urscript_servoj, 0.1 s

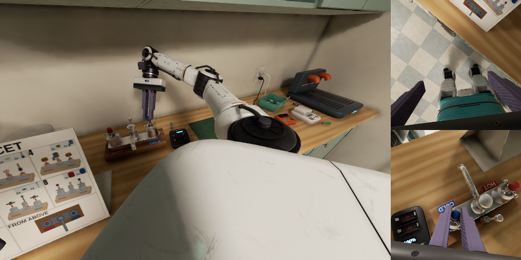R joints 84 65 -68 50 -73 111 -104, 462 -486 160, -5 51 -86, 99 10 0, 18. L joints 126 19 -81 103 -51 101 -89, 304 29 324, 0 0 -100, 0 -100 0, 128. Torso joints 391. Base. Head -71 39. Camera 97 -81 491, 25 -73 -63, -95 -32 0
servoj([1.4684, 1.1315, -1.1793, 0.8695, -1.2685, 1.9407, -1.8141]) # right
rq_move(219) # right
servoj([2.2020, 0.3260, -1.4127, 1.7901, -0.8967, 1.7548, -1.5611]) # left
rq_move(0) # left
set_torso([0.391])
set_base([0.000, 0.000, 0.0000])
set_head([-1.2464, 0.6876])

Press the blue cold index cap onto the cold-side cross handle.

servoj([1.4665, 1.1319, -1.1790, 0.8720, -1.2676, 1.9381, -1.8126]) # right
rq_move(255) # right
